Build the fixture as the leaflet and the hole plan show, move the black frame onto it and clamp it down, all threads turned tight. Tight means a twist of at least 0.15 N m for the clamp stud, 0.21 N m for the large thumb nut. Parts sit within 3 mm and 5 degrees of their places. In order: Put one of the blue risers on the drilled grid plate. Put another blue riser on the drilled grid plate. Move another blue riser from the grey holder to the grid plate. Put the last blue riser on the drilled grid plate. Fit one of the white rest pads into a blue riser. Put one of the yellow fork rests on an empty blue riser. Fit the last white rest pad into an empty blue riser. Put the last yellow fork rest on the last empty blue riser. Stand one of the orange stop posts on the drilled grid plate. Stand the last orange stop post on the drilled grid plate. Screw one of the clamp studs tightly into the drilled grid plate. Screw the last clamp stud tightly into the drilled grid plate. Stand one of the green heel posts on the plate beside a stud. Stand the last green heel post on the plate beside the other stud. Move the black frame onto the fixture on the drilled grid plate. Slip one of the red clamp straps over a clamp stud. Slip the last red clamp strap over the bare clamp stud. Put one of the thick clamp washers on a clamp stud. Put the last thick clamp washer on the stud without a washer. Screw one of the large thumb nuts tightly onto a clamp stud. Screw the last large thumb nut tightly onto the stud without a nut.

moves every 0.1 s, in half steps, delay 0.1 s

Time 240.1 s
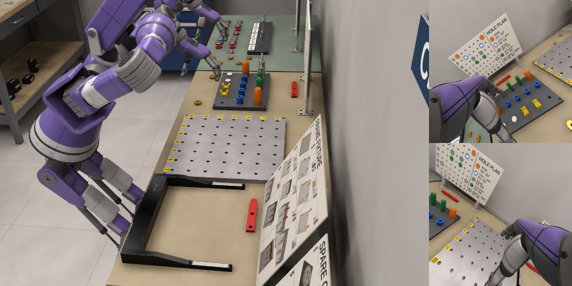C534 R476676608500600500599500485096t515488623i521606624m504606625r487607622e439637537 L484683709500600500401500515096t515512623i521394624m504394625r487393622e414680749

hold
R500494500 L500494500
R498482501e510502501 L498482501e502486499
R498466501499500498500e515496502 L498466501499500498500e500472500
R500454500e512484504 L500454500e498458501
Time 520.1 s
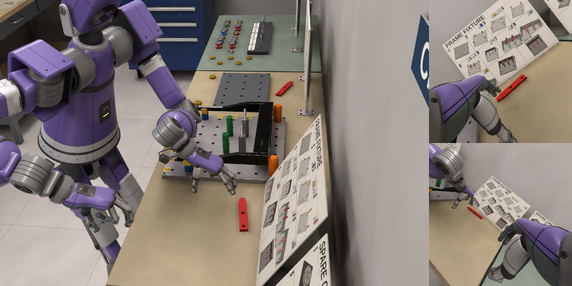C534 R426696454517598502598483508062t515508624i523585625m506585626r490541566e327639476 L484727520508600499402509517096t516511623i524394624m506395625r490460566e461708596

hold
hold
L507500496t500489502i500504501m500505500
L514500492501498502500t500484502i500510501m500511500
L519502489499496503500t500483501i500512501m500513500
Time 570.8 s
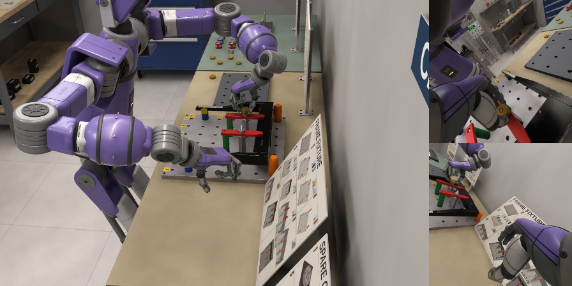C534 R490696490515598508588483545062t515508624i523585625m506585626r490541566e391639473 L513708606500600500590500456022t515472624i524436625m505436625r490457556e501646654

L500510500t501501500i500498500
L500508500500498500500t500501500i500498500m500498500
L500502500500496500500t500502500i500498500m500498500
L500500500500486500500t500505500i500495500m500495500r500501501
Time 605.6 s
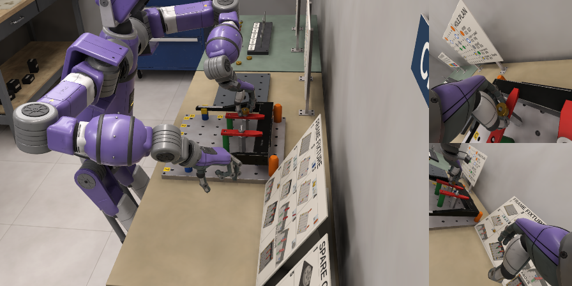C534 R490696490515598508588483545062t515508624i523585625m506585626r490541566e391639473 L512711606500600500428500430027t515474625i524433626m506432625r490460566e500640659

L500500500500552500500t500499500i499503499m500499500e492480533
L498502501500586500500t501486497i498507498m500504499r500500499
L498500501500600500500t502476493i498513496m499509496r500500497e473476582
L498500501500602500500t502467488i498518494m499515494
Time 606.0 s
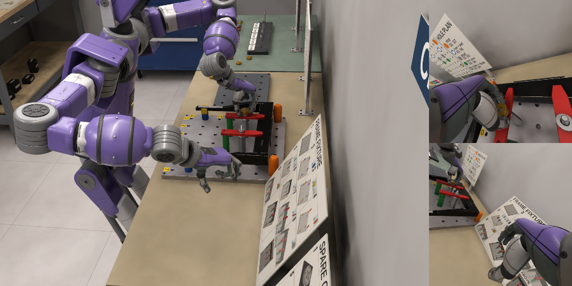C534 R491696490515598508588483545062t515508624i523585625m506585626r490541566e391640473 L513711606500600500408500462025t516474625i524435626m506433625r490460566e498637666

L498500501498606501500t502469488r500500497e453482599
L499498503498604501500t502469488i497519493m500514494r500500497
L499498503500604500500m500515494e451480572
L499500503500602500500t501470488r500500497
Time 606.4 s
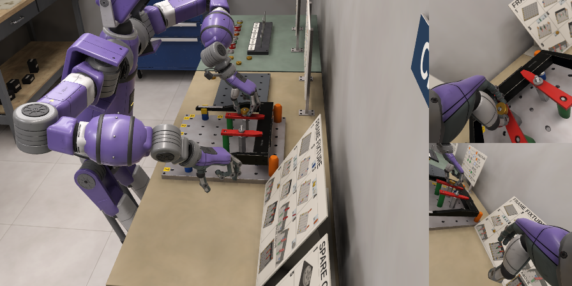C534 R491696490515598508588483545062t515508624i523585625m506585626r490541566e391639473 L512711606500600501407499537021t516471624i525436626m506435625r490459562e489633685

L499498503498576501500
L499498503497546502500r500499497e491470501
L499498503498532501500
L499498503500530500500e501458478
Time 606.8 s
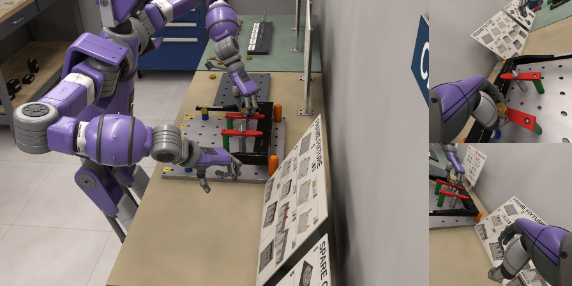C534 R491696490515599508588483545062t515508624i523585625m506585626r490541566e391639473 L512711606500600500443500582021t515471624i525436626m506434625r490459559e484627690

L498500501501532502500m500516493r500499498
L499500503501532502500e506452464
L501498502500530500500e503488489
L503498501500532500500
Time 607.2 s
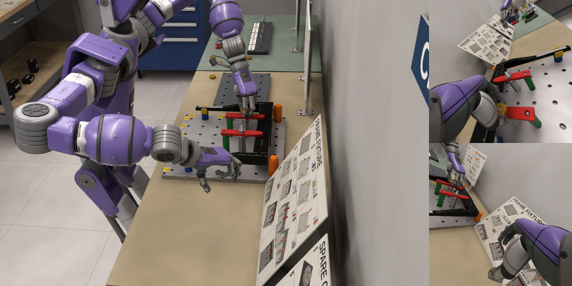C534 R491696490515598508588483545062t515508624i523585625m506585626r490541566e391639473 L512711606500600500464500593021t515471624i525436625m506434625r490458557e485617684

L501498502500536500500
L501498502500538500500t503473490i496517494m499514494r500499499e499574536
L500498500500536500500t503472489i496518494m499515493
L501498502500538500500t503470488m499516493e503556512
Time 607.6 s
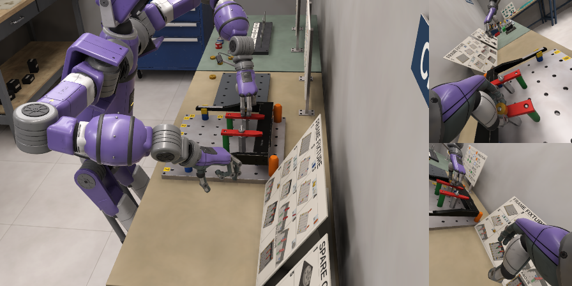C534 R491696490515598508588483545062t515508624i523585625m506585626r490541566e391639473 L512711606500600500490500599021t515471624i525436625m506434625r490458556e485628690

L501500502501560502500i497519493
L501500502501586502500
L501498502500600500500e540534443
L501498502500604500500
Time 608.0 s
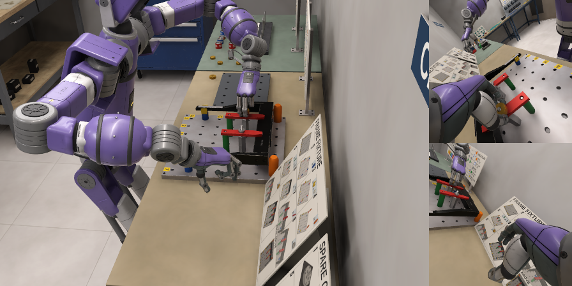C534 R490696490515598508588483545062t515508624i523585625m506585626r490541566e391639473 L512711606500600500534500594021t516471624i524436626m505434625r490457555e488640688

L500498500500604500500e542512416
L500498500500604500500
L500498500502606499500e532500407
L500498500502604499500e526490412
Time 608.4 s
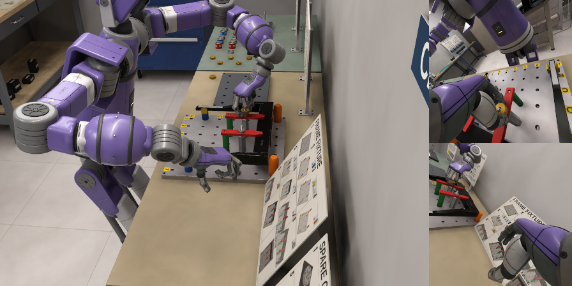C534 R491696490515598508588483545062t515508624i523585625m506585626r490541566e391639473 L513711606500600499591500542021t516471624i524436626m505435625r490457555e497644671

L500498500502606499500e519484416
L500498500502604499500
L500498500502570499500
L498498501502526499500
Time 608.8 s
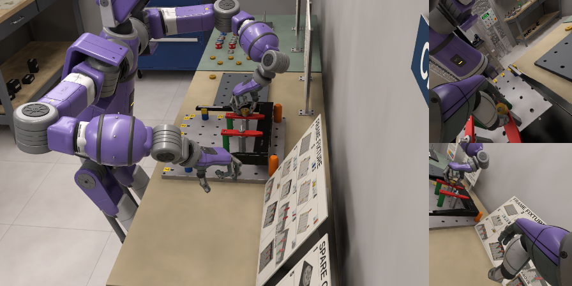C534 R491696490515599508588483545062t515508624i523585625m506585626r490541566e391639473 L513711606500600499594500466021t516472624i524436626m505435625r490457555e501642654

hold
hold
L497498499t501473490i498516495m501512495
L499498498t500489497i499507498m501505498
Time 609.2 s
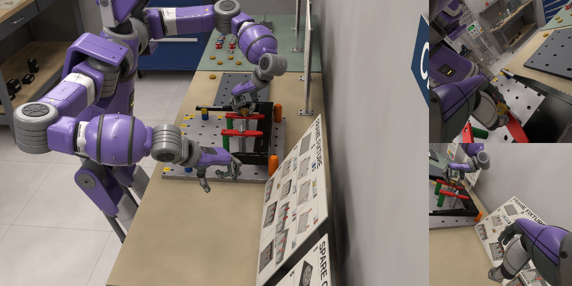C534 R491696490515599508588483545062t515508624i523585625m506585626r490541566e391639473 L513711606500600500590500456021t516472624i524436626m505435625r490457555e501642652

Lt500501500i500499500m499500500
Lt500501500m499499500
L499500498500496500500t500501500i499498500m499498500
L499500498500486500500t500501500i499498500m500498500e499494506
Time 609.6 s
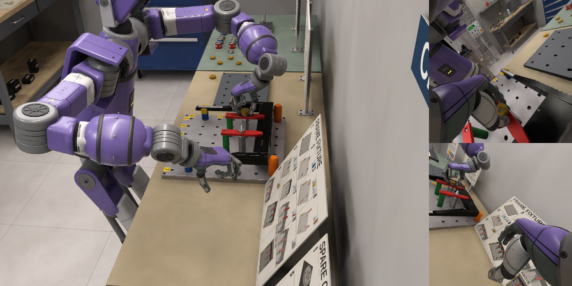C534 R490696490515598508588483545062t515508624i523585625m506585626r490541566e391639473 L513711606500600500590500456025t516474625i525435626m504434625r490457555e501642652

L500500500500452500500t500504500i499495500m500496500r500500501
L501500502500416500500t499505499i500493499m501495500r500502505e493504554
L499502503500400500500t499503500i500495499m501497500r500501505
L499500503499396498500i500498500m501498500r500501505e480498583
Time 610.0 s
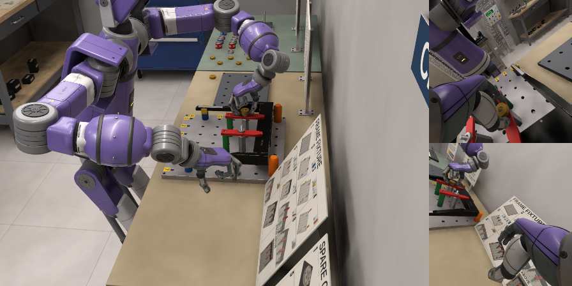C534 R490696490515598508588483545062t515508624i523585625m506585626r490541566e391639473 L513711606500600500599500490033t516477624i524430626m505430625r490457557e500642658

L501498502499396498500m501500500r500501505
L501498502498394501500i500501500r500501505e465492589
L498502501498396501500r500501504
L500500500499394498500e458480580
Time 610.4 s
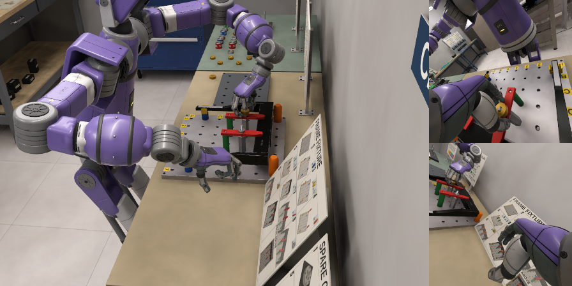C534 R490696490515598508588483545062t515508624i523585625m506585626r490541566e391639473 L513711606500600501578499562036t515479625i524428626m506429625r490459564e495642676

L498500501497400499500
L498500501497402499500e461456552
L500498500497420499500
L499498498499444498500
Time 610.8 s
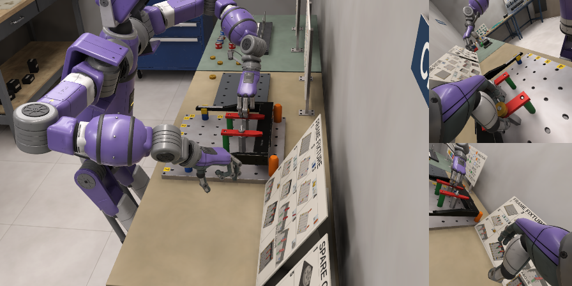C534 R490696490515598508588483545062t515508624i523585625m506585626r490541566e391639473 L513711606500600501513499599035t515479625i524428625m506429625r490459566e486635690

L499500498500454500500
L500500500500458500500
L498500501500458500500e496466490
L494500499499454503500e494512513
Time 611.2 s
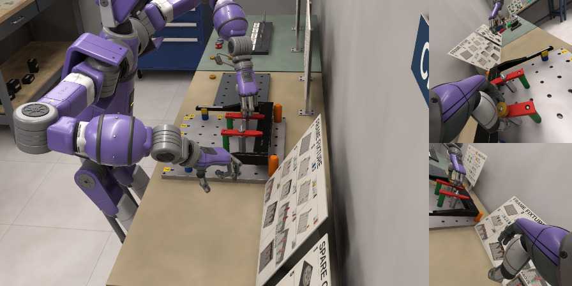C534 R491696490515598508588483545062t515508624i523585625m506585626r490541566e391639473 L513711606500600501475500597035t515479625i524428625m506429625r490459566e485624689

L497500499498448501500e493554530
L503498501499446498500e493568530
L503500501502442499500e500568519
L502498499502424499500
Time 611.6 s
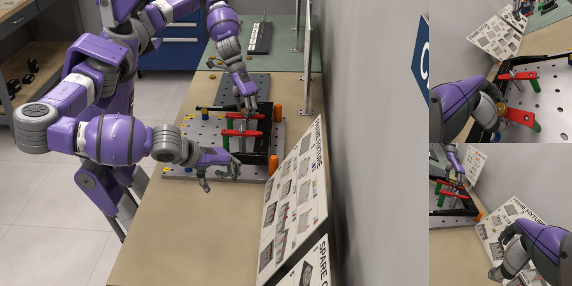C534 R490696490515599508588483545062t515508624i523585625m506585626r490541566e391639473 L512711606499600500442499582035t515479625i524428625m506429625r490459566e483632693

L500502500500406500500
L501498497499396498500e546522434
L501500497501394497500
L501500497502394499500e553508399
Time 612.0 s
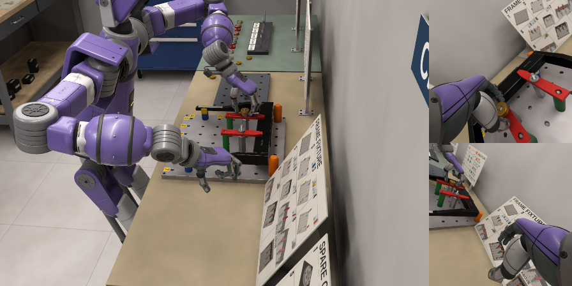C534 R490696490515598508588483545062t515508624i523585625m506585626r490541566e391639473 L512711606499600500404499529035t515479625i524428625m506429625r490459566e489641687

L499502498503396501500e545506397
L499500498503396501500e534498399
L499500498503402501500e526476404
L500500500503440501500e513472438
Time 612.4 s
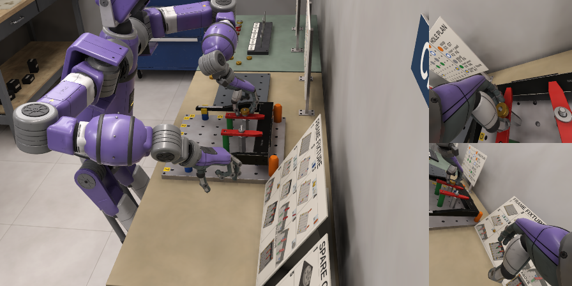C534 R490696490515599508588483545062t515508624i523585625m506585626r490541566e391639473 L512711606500600499412499452035t515479625i524428625m506429625r490459566e498643666

L498500501503480501500
hold
hold
Lt500496500i500502500m500503500
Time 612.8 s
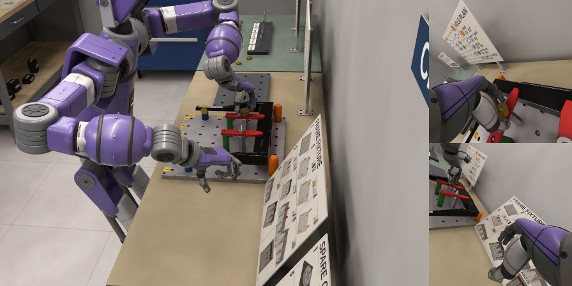C534 R490696490515598508588483545062t515508624i523585625m506585626r490541566e391639473 L512711606500600500428500430035t515479625i524428625m506429625r490459566e500639659

Lt500494500i500504500m500505500
hold
Lt500495500i500504500m500505500
L500500500500506500500t499500500i500504500m500505500
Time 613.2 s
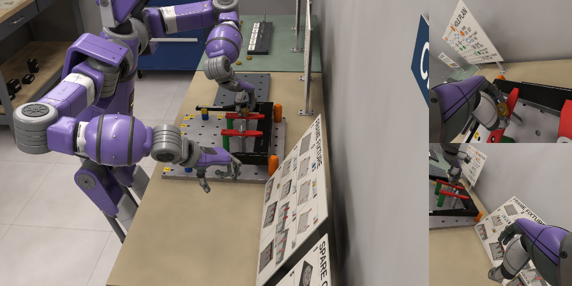C534 R490696490515598508588483545062t515508624i523585625m506585626r490541566e391639473 L512711606500600500428500430027t515474625i524432625m506433625r490459566e500639659

L500502500500518500500i500504500m500502500
L500502500500552500500t500492498i500502500m500503499
L500500500498584501500t502478494i499507498m500507497r500500498e481476561
L500500500498602501500t504468488i498513496m500513494r500500497
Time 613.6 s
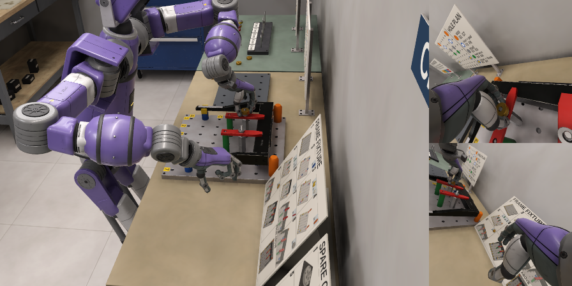C534 R491696490515598508588483545062t515508624i523585625m506585626r490541566e391639473 L512711606500600500417500445025t515474625i524434626m506435626r490459566e499638662

L500500500500604500500t503467487i498515495m500515493e464478590
L500498500500604500500t503467487i498516495m499516493r500500497
L500498500498606501500t503468487r500500497e448484588
L500498500498606501500
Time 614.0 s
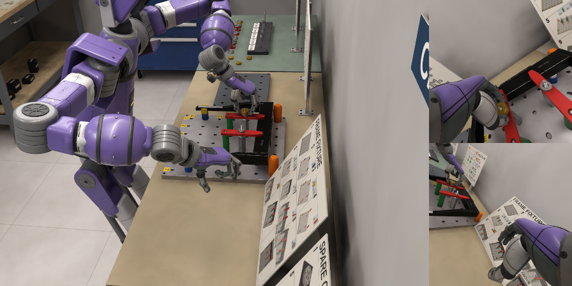C534 R490696490515598508588483545062t515508624i523585625m506585626r490541566e391639473 L512711606500600501402499518022t516471624i524434625m506435625r490459562e492634680

L500500500498600501500r500500497e463468544
L500498500497574499500
L499498498497546499500
L499498498498534501500t502469487i497516494r500499498
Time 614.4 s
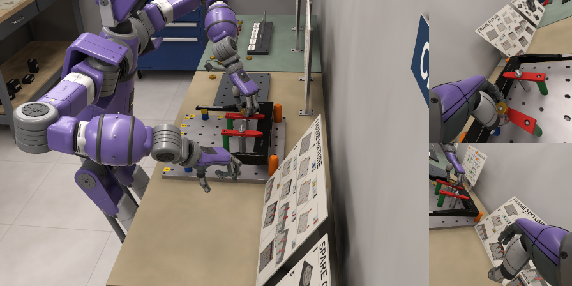C534 R491696490515598508588483545062t515508624i523585625m506585626r490541566e391639473 L512711606500600501437500577021t516470624i525434625m505435625r490459559e484628691

L499498498499532503500t501476491i497513496m501513495r500499498
L498500497501530502500t501478492i497512496m501512495e507450465
L497498499500530500500r500499499e507450461
L500498500502532499500t502473490i498514496m500514495e504482483
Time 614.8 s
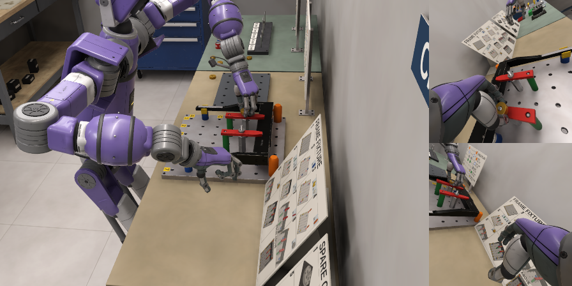C534 R491696490515599508588483545062t515508624i523585625m506585626r490541566e391639473 L513711606500600500457500590022t515471624i524434625m505435625r490458557e485620686

L502498499502534499500t503470488i498516495m500516493r500499499
L499498498500536500500t502468487
L497498499498538501500e499574536
L497498499498538501500e499574529
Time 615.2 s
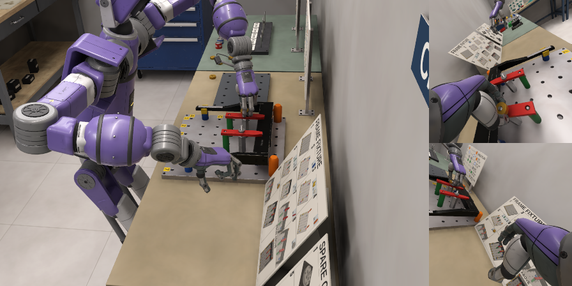C534 R490696490515598508588483545062t515508624i523585625m506585626r490541566e391640473 L513711606500600501481499598022t516471624i524434625m505436625r490457556e485623687

L497498499500538500500
L497498499502558499500
L497498499500586500500
L498498501498600501500
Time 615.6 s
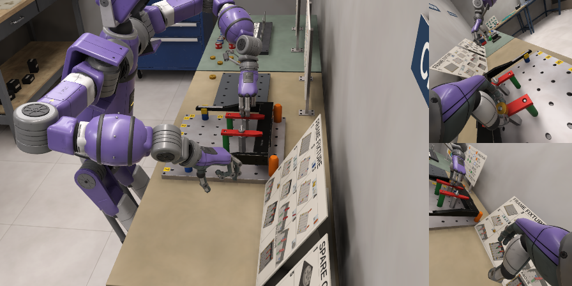C534 R491696490515598508588483545062t515508624i523585625m506585626r490541566e391639473 L513711606500600501515499599021t516471624i524434625m505436625r490457556e487636690

L497498499500604500500e542524430
L497498499502606499500
L497498499503606501500e538506409
L498498501503606501500t499468487i498516494
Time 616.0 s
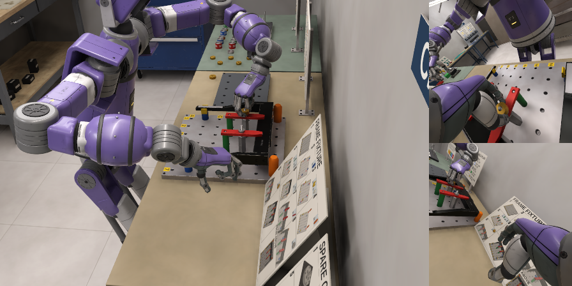C534 R491696490515599508588483545062t515508624i523585625m506585626r490541566e391639473 L513711606500600499579500561021t517471624i524434625m505436625r490457556e495644676

L497498502502608499500e526492412
L497498502502608499500e518482419
L498498504502606499500
L499498503503576498500t496468487m501513494e506488452
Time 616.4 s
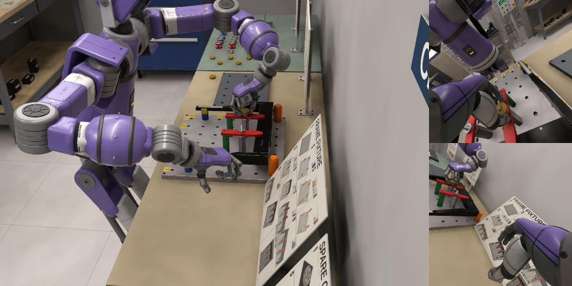C534 R491696490515599508588483545062t515508624i523585625m506585626r490541566e391639473 L513711605500600499599500488021t519472624i524434625m505437625r490457556e501643658

L500498504503532498500
Lt493467487m501511495
hold
Lt497471489i498515495m500509495
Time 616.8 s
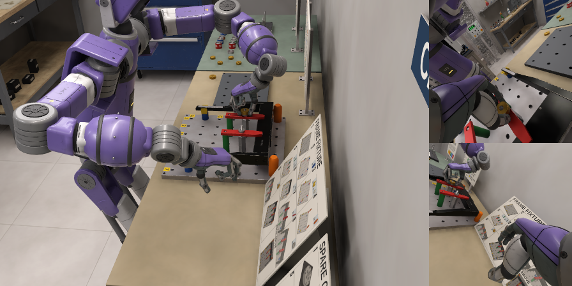C534 R490696490515598508588483545062t515508624i523585625m506585626r490541566e391639473 L512711605499600499590500456021t519472625i524434625m506438625r490457556e501642652

Lt502487496i499507498m500504498
Lt510505501i500499500m500499500
L506498510t510505501i500498500m500497500
Lt510505501i500498500
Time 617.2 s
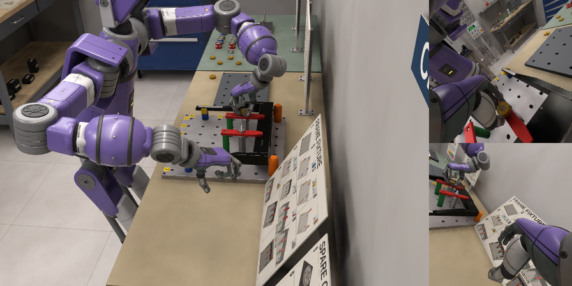C534 R490696490515598508588483545062t515508624i523585625m506585626r490541566e391639473 L512711605499600499589501455018t508470623i524434625m506439624r490457556e501642652

L505500509501496497500t507502500i500497500m500497500
L503502505501492497500t504503500i500496500m500497500
L504502502502466499500t501505500i500495500m500493500r500502504
L503500501502430499500t498503500i500498500m500492500r500503506e495504538
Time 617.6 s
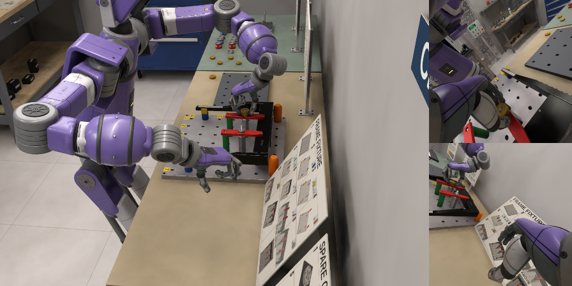C534 R491696490515598508588483545062t515508624i523585625m506585626r490541566e391639473 L512711606500600499591500458029t518476624i524430625m506434625r490457556e501642653

L501500502500410500500t497501500m500495501r500502508
L501500502500404500500m500499501e485500570
L499500503500402500500t498499500r500500504
L499500503499404498500e473492582
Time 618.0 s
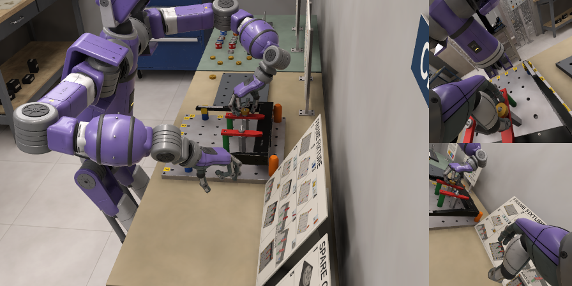C534 R491696490515598508588483545062t515508624i523585625m506585626r490541566e391639473 L513711606500600500599500517036t516479624i524428625m506427625r490460563e499643664

L500500500499402498500r500500502
L500498500500402500500e462486580
L498500501498404501500
L500500500497404499500e460472565
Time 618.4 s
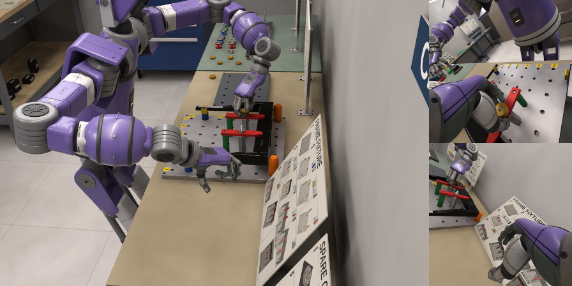C534 R490696490515598508588483545062t515508624i523585625m506585626r490541566e391639473 L513711606500600501563499578035t515478624i524428625m506428625r490460566e493641680

L498500501497432499500
L497498499497470499500
hold
hold
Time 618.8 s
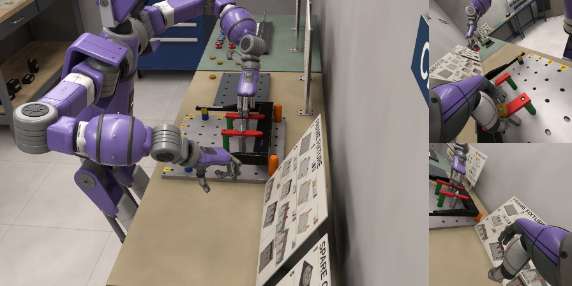C534 R490696490515598508588483545062t515508624i523585625m506585626r490541566e391639473 L512711606500600500519500598035t515478624i524428625m506428625r490460566e487636689

Lt500499500m500502500
L501500502t500495500i500504500m500505500
Lm500505500
L500500500500502500500t500496500i500504500m500506500
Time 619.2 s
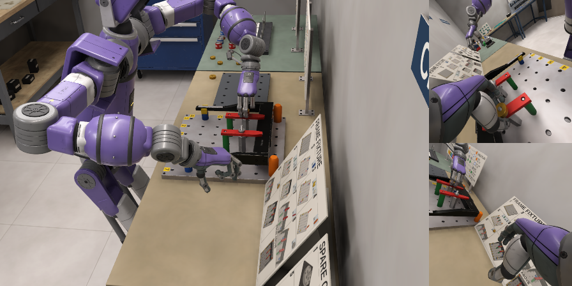C534 R490696490515598508588483545062t515508624i523585625m506585626r490541566e391639473 L513711606500600500519500598033t515477624i524429625m506430626r490460566e487637690

L500500500500506500500t500496500i500504500m500501499
L500500500500512500500t500496500i500504500
L500500500500524500500t500501500i500502500
L500500500500532500500t501490497i499504499m500508498r500500499
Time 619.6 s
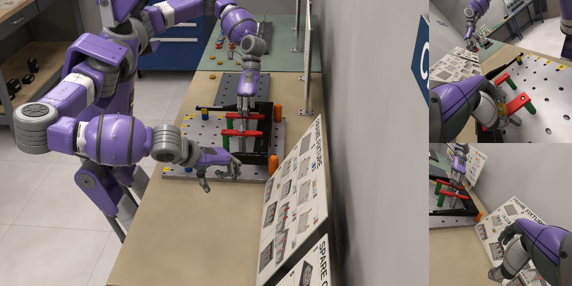C534 R490696490515598508588483545062t515508624i523585625m506585626r490541566e391639473 L513711606500600500523500597026t515473625i524433625m506432625r490460566e487637689

L500500500500536500500t502478493i498510497m499513496r500500497
L500500500502538499500t502477493e517506473
L500500500502538499500t500478493i498510497m500512496r500500497
L500500500500536500500t499477492i499511497m500512496r500500497
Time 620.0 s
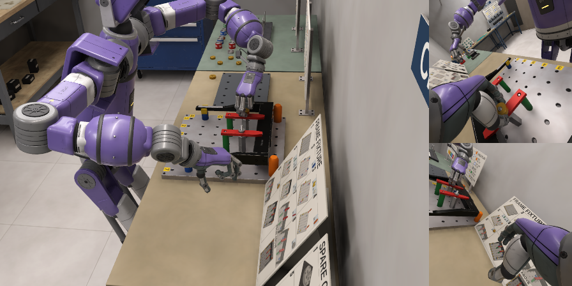C534 R491696490515598508588483545062t515508624i523585625m506585626r490541566e391639473 L513711606500600500548500588022t517471624i524434625m505434625r490460564e490640685

L500500500501536502500t498474490i499513496m500513495
L498500501501536502500t497471488i499515495m500514494r500500497e516502469
L498500501500538500500t495471488m501515494r500499497
L498500501502538499500
